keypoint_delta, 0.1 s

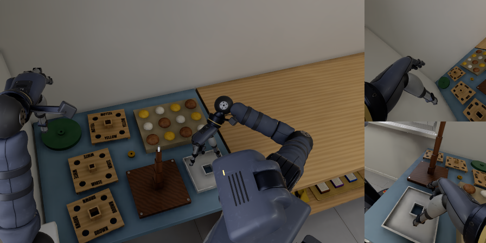R 164 1125 757, 16 88 -45, -92 -3 -38, 72, tips 15 -12 123, 15 106 124, 6 44 74, -10 40 66, -22 39 60. L -272 605 541, -4 94 33, 10 34 -94, 96, tips 15 12 123, 21 -106 124, 4 -106 125, -13 -107 122, -28 -104 102. Base. Camera 1199, 5 77 64, 100 -7 0

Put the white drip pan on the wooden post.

R509499507503489482509492489t500500500i500500500m500500501r500500500l500500500 L500500500
